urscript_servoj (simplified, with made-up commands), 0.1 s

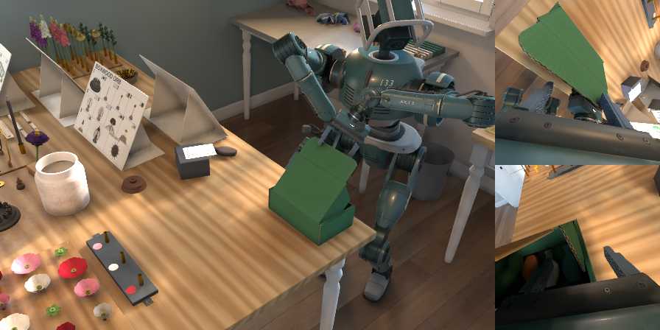R joints 124 0 -135 127 -122 74 -26, 433 -78 103, 74 -20 -65, -33 -94 -8, 95. L joints 118 36 -100 123 93 -62 105, 402 28 225, 34 -34 -88, 18 -89 42, 88. Torso joints 298. Base. Camera 1647 609 1109, -66 -49 -57, -60 80 0
right: servoj([2.1709, 0.0034, -2.3508, 2.2109, -2.1269, 1.2908, -0.4544])
right: rq_move(34)
left: servoj([2.0634, 0.6282, -1.7478, 2.1528, 1.6242, -1.0784, 1.8272])
left: rq_move(50)
set_torso([0.298])
set_base([0.000, 0.000, 0.0000])

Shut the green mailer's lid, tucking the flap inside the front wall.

right: rq_move(20)
